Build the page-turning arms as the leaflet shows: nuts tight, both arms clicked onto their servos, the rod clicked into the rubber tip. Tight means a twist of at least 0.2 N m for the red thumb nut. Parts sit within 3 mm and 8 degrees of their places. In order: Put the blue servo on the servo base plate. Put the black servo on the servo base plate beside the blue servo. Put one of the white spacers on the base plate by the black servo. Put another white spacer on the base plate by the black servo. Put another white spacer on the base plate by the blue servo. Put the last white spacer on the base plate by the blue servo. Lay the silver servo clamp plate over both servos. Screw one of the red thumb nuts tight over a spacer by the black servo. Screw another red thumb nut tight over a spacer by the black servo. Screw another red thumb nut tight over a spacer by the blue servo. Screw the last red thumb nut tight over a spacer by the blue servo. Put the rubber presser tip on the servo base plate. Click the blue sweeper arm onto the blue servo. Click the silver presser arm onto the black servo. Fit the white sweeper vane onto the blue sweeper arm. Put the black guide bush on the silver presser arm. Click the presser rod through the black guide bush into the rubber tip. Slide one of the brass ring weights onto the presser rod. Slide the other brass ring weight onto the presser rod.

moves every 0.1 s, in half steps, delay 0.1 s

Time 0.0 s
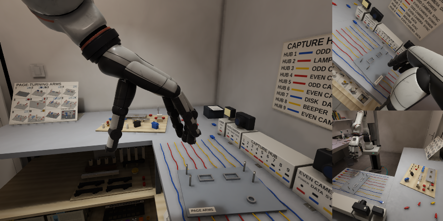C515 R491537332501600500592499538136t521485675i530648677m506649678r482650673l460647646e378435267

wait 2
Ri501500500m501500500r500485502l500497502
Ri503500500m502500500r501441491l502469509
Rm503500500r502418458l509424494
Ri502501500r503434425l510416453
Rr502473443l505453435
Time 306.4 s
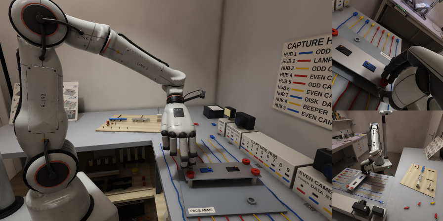C515 R514577374504600499507499400030t522543676i535597679m509591678r486557594l470555584e427475352

R503500459i498492499m500499500
R530498473i499497500m500501500
R540498496i500500501
R548498502t502501500i501502500
R547498497t505504500
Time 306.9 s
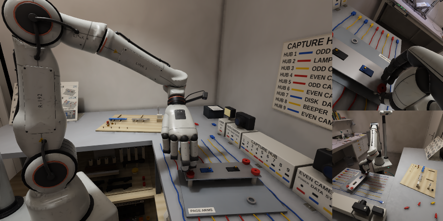C515 R518577369503600500507500400030t517538677i533589678m509589677r486557594l470555584e426475351

R512500504t505507500
R474502516t503506499m501504502
R468502515t500501500m501504502
Rm500501501
Rt498499500
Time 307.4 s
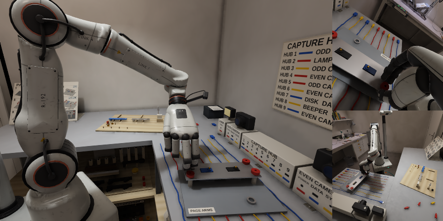C515 R518577371503600499507499400026t522544677i534590678m509591678r486557594l470555584e427475352

hold
R503498499
R515498501
R528498503
R531498514
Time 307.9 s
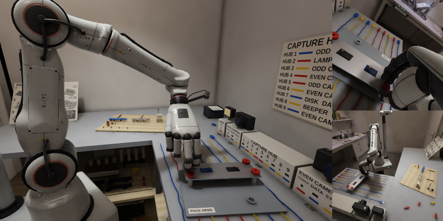C515 R520577372503600500507500400026t521543677i534590678m509591678r486557594l470555584e428475353

R519500523
R487500516m500499499
R453500503m500497498
R431502498m499493497
R435502496m499490497
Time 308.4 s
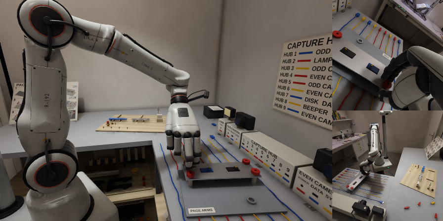C515 R518577374503600499507499400030t521543677i535592678m509596679r486557594l470555584e430476354

R465502476i498494499
R504500457i498491499m500500501
R530498473i499497500m500502501
R539498498i500499500
R548498502i501502500
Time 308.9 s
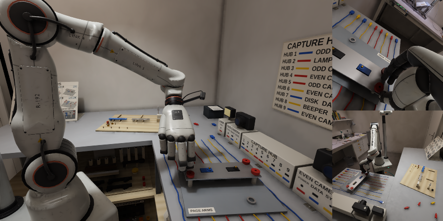C515 R515577369503600500507500400027t518541677i533588678m509589678r486557594l470555584e424475350

R550498499t505504500
R538498517i500501500
R513500540t503505499m501504501
R478500534t500501499m500501500
R451500508t499499500
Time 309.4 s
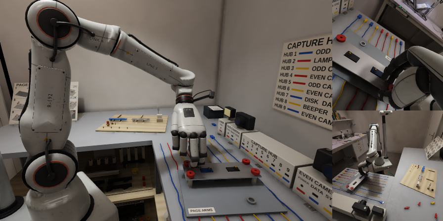C515 R524577374503600499506499400027t523544677i534590678m509594679r486557594l470555584e433476355

R434502498m499494499
R435502496m499491498
R465502476
R504500457i498492498m500499500
R530498473m500501500
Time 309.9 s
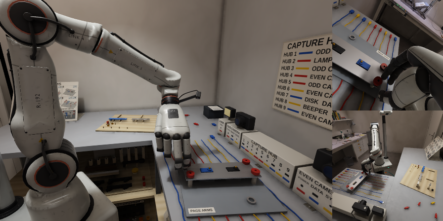C515 R513577369504600500507500400026t521542677i533590678m509589678r486557594l470555584e423475349

R539498498i501500500
R548498502i501502501
R550498499t504504499
R536498518t505507499
R515500541t503506499m501504502
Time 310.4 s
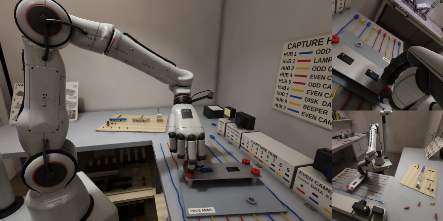C515 R524577371502600500506500400026t521543677i534590678m509589678r486557594l470555584e432476354

R479500532t500501500m501501501
R452502507t499499500
R432502497m499494498
R433502499m498491497
R456502502
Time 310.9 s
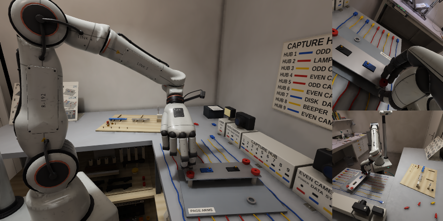C515 R514577374504600499507499400029t522543676i535597680m509591678r486557594l470555584e427475352

R483500503i498491498m500500499
Ri499493498m500501500
Ri499494498
R502500496m500501501
R511500474
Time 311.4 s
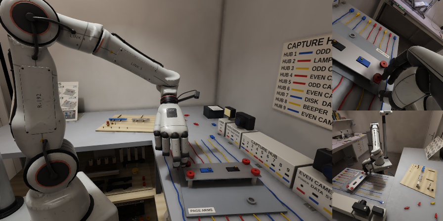C515 R510577374503600500506499400025t522543676i533590678m509590678r486557594l470555584e424475350

R520498456
R532496472
R541498499i501502501
R550498503i501503501
R550498499t505504500
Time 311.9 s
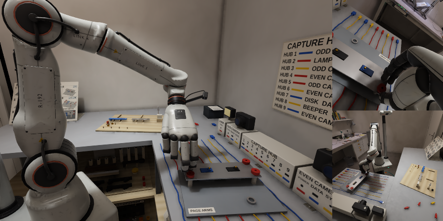C515 R519577369502600500507500400030t518538677i534588678m508589678r486557594l470555584e428475352

R537498516
R513502540m501503501
R478500534t500501500
R451500508t499500500m500499500
R432502497t499499500m499493498
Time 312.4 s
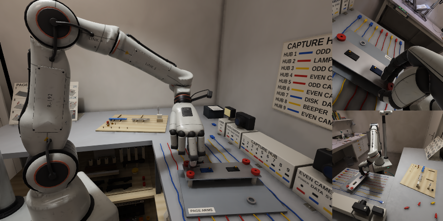C515 R522576375503600499507499400029t522544677i534590678m511598680r486557594l470555584e432476355

R433502495m498490497
R465502476
R504500457i498492499m500500499
R531500471m500502501
R539498498i499500500m500502501
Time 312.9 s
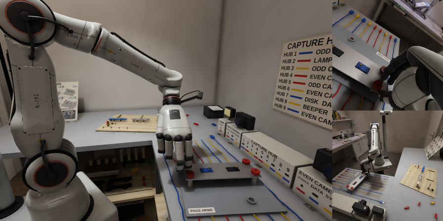C515 R514577368503600500507500400026t519541677i533588678m509589677r486557594l470555584e424475350

R548498502i500502500
R550498499t504504499
R536498518t505507499
R515502541t503506499m501503501
R481500533t500501500
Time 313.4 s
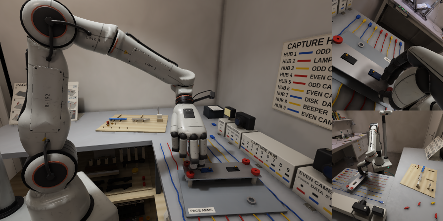C515 R524577372502600500506500400025t522543676i533590678m509590678r486557594l470555584e431476354

R451500508t499499500
R431502498m499494498
R433502495m499490497
R464502475
R504498457i499492498m499500500
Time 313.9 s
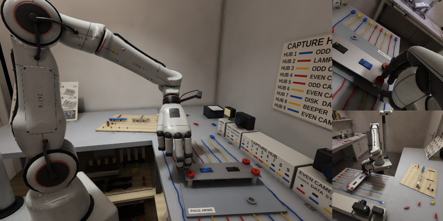C515 R512577373504600500507499400027t522543676i534594679m509589677r486557594l470555584e425475351

R531498471m500502500
R541498499i501500500
R550498503i500502501m500501500
R547498497t505504500
R510500503
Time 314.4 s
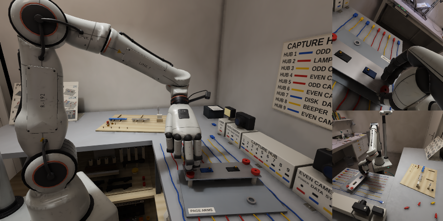C515 R521576369503600500507500400030t520538677i534590678m508588677r486557594l470555584e428475352

R472502515t503506499m501503502
R469502513t500501500
R488500505t498501500
Rt498500500m500499500
Rt499500500
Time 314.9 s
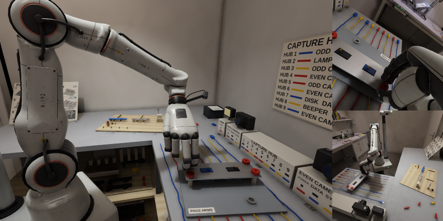C515 R518577371503600500507499400026t522544677i533590678m509591678r486557594l470555584e427475352

R498500499500494500500t499497500i500502500m500502500
R499500497500456500500
R499500497498416499500t500498500
R498498499498400499500
R500500500498404499500
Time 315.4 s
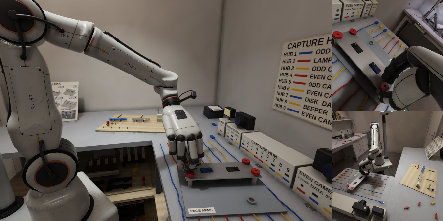C515 R518577371502600500555498417030t521541677i533592678m509592678r486557594l470555584e414475343

R498498499498440499500
R498496499499478497500
hold
hold
R499504502t500503500i500497500m500497500
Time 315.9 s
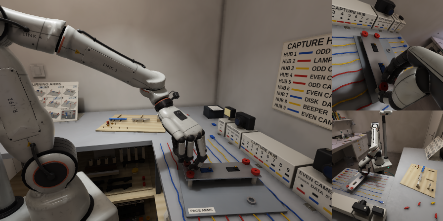C515 R518577371503600499575497434030t521541677i533592678m509592678r486557594l470555584e406476338

R499508502t500505499i500497499m500497499r500500499
Rt500502500i500498500m500498500r499500500
R500504500m500499500
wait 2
Rt500503500i501497500m500498500
Rt500506500i500495500m500495500
Rt500501500i500495500
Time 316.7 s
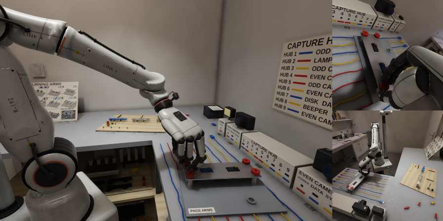C515 R518577371504600499575497434024t521544677i533588678m509589678r485557594l470555584e406476338

Ri500494500m500495500
Ri500494500m499500500
Ri500493500m500501500
Rt501508498i499496499m500497499
Rt502521494i498491496m500491496r500501497l500501498
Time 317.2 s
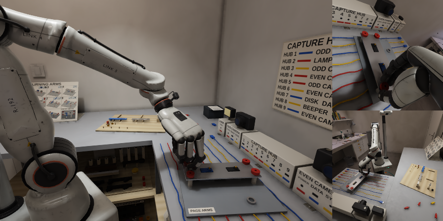C515 R518577371504600499575496434019t521543677i534582679m509585678r485557594l470555584e406476338

Rt503532489i497486494m499486494r500500496l501501496
Rt503534487i497484493m499485493r500500496
Rt503533488r500500496l501501496
Rm499486494r500501496l501501497
Rr500501496l500501497
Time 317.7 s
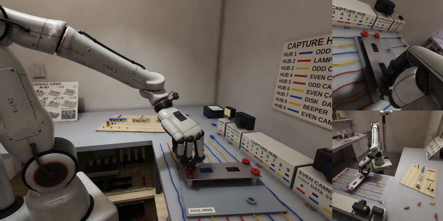C515 R518577371504600499575496434014t522547676i534581678m509583677r486557589l470557580e406476338

Rr500501496l500501497
hold
R500504500502506501500t502532488r500501496l500501497
R500502500502544501500
R498502499502576501500
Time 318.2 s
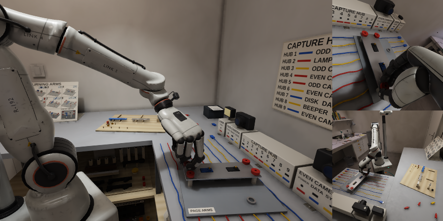C515 R518577372504600500571497430013t521547676i534581678m508582677r486559582l469559574e410476340

R500502500502558501500i496484494r500502498l500500498
R499502497501522503500
Rt509530489r499502499
hold
R496502498t508524492i497490496m500489495
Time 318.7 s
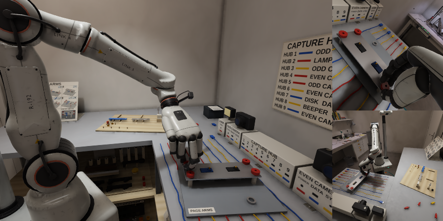C515 R518578372504600500544498410012t516548676i534579677m508583677r486561580l469559572e417475345

R496498498t503508498i499496499m500496499r501500500
R496494498t500499500i500501500m500501500
Rt500499500i500501500
Rt500498499i500501499m500501499
Rt500498499i499501499m500502499
Rt501495500i500506500m500506500r500499502l500499502
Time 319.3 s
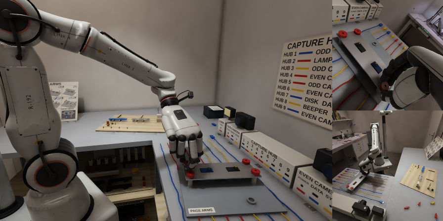C515 R518577372503600500544498410018t516545675i535583678m508585677r487561580l469559572e417475345

Rt503494501i500511500m500508501r499500505l500499504
Rt504496501i499511500r499498505l501499504
Ri499505500m501503500r500497509l501498507
R501500498500488500500t502501501i499499501m501501501l501499505
R501500498500446500500r500499506l500501504
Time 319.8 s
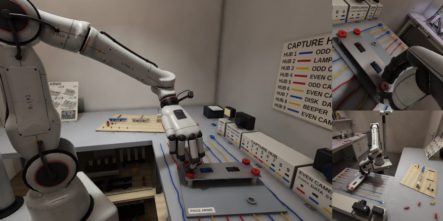C515 R518577372503600500545498411033t520540676i534595678m509592677r486557589l469556579e416475345

R501500498498424499500t501501500i500498500l501500502
R498498499498450499500r500500502l500500502
hold
R500498500501498498500r500500501l500499502
hold
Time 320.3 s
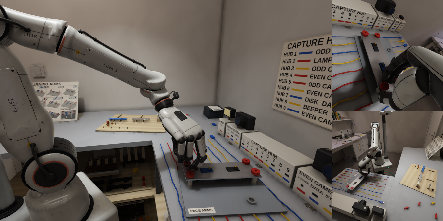C515 R518577371502600499575498434030t521541677i534592678m509593678r486557593l469557583e406476338

Rl501499501
R500502500t500503500i500497500m500497499
R500504500t501505499m500496499r500500499
R500506500t501500500i500499500m500499500r499500500
Rt500503499i499498499m500498499
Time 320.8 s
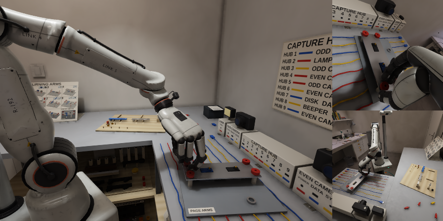C515 R518577371503600500575497434025t521543676i534590678m509590678r486557594l470556584e406476338

Rt501512497i499494498m499495498r500501497l500500497
Rt501520495i499491498m499491497r500500496l501501496
Rt501517495m500494498r500500496
Rt501519494i499494498m500494498r500500496l501501496
R501502498t502526491i498490497m500490496r500501496
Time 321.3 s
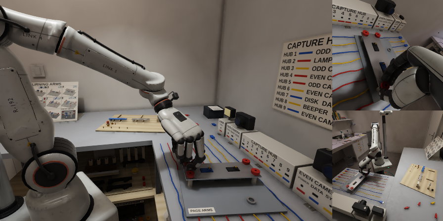C515 R518578372503600500575497434016t522548675i533585677m509586676r486557589l470556580e406476338

Rt502526490i498490496r500501496l501501497
Rt502528490i498488496m499488495r500501496l500501497
Rr500501496l500501497
Rr500501496l500501497
Rl500501497
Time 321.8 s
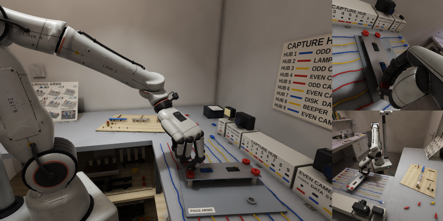C515 R517578372503600500575497434015t522548675i533584676m508585676r486558583l470558575e406476338

R501500498500514500500r499502498
R502500496502554501500
R502500496502576501500
R501500498500550500500i498488496m500491496r500502499
Rt507528490m500490496
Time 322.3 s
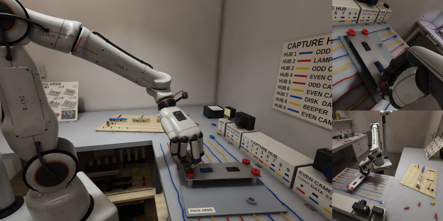C515 R518578372504600500550498413013t518549675i533583676m508584676r485560580l469559572e415475344

hold
hold
R500500496502546501500
R500500496502584501500
R499500497501562503500t509527490
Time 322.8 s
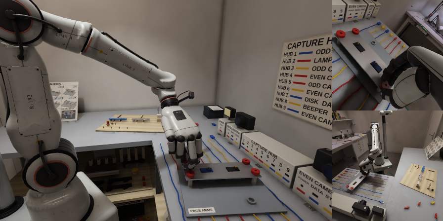C515 R518578372504600500532499405013t518549675i534583677m508584676r486562580l469559572e420475348

R497500496501522503500
hold
R497500496500502500500t512527490m500488495
hold
hold
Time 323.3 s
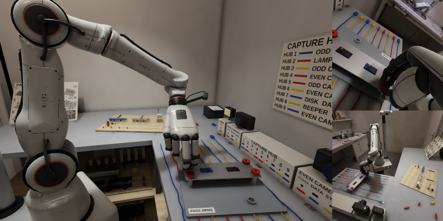C515 R518578372503600500506499400013t517550675i534582676m508585676r486562580l469559572e428475352

R497500496502548501500t512528490i497489496
R497498496503584499500
R496500498502562501500
R496500498
Rt513528489
